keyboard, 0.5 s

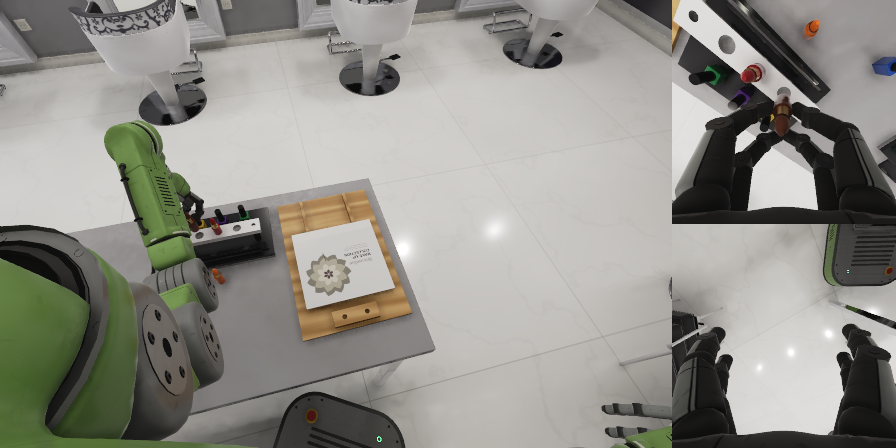R 571 684 8, 0 100 0, -96 0 27, 126, tips 18 -74 147, 18 74 147, -18 74 147, -18 -74 147. L -384 679 468, 0 100 -1, -59 0 -81, 16, tips 18 14 146, 18 -18 146, -18 -6 147, -18 5 147. Base. Head 16 56. Camera 834, 0 83 56, 100 0 0

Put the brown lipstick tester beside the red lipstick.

L> f6 x15
